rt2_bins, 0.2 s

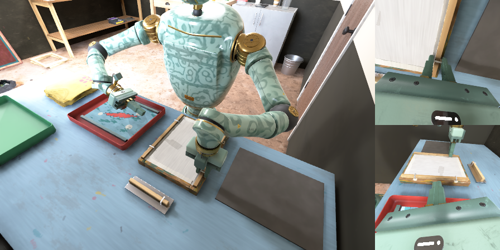R 477 -39 901, 0 94 -34, 96 10 28, 0. L 555 281 846, -1 -1 -100, -2 100 -1, 20. Base. Camera 861 386 1349, -64 -35 -68, -51 86 3

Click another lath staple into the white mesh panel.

0 128 128 128 128 128 128 255 128 128 127 128 128 128 255 128 128 128
